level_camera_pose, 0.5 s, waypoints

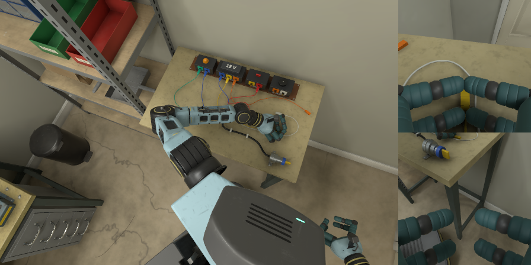R 338 903 -41, -18 57 80, 98 0 22, 18, tips 19 -17 109, 19 17 109, -19 17 109, -19 -17 109. L 242 968 302, 82 53 -21, -24 0 -97, 0, tips 19 6 109, 19 -8 109, -19 -7 109, -19 9 109. Base. Camera 983, -12 94 31, 99 13 0
R585726240482557580598500522018t500500500i500500500m500500500r500500500 L560742326582553479476500403000t500500500i500500500m500500500r500500500 B500500500

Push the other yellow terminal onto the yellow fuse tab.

R584726240m500499500 L559738327583553485482500402000t500496500i500503500m500503500r500499500 B500500499
